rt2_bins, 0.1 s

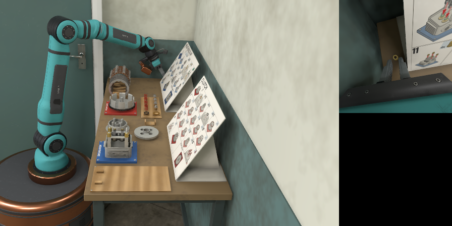R 742 305 35, 54 -7 -84, -13 -99 0, 18. Camera 265 -1710 776, 23 87 -44, 97 -22 7

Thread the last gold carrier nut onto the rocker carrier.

0 129 128 127 128 128 128 213
